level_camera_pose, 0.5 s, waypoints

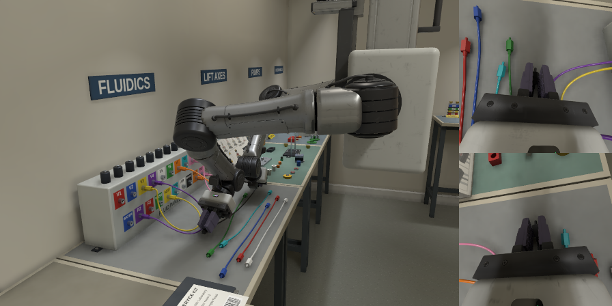R 105 451 1289, 26 58 77, 95 1 -32, 13. L -77 450 907, -42 57 -71, -86 0 51, 13. Base. Camera 494, -1 25 97, 100 2 0
R526613572526558577595501468013 L481612477458557429414500551013 B500500500

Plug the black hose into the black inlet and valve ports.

R516591572482559579598511515000 L477589484435560452440500580000
